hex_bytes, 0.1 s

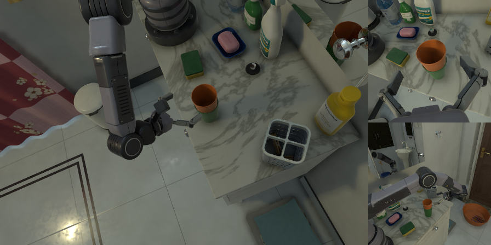R -117 608 292, 58 49 64, 75 -1 -67, 92. Camera 1597, -18 91 37, 98 20 0

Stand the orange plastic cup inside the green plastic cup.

800800800800800800002
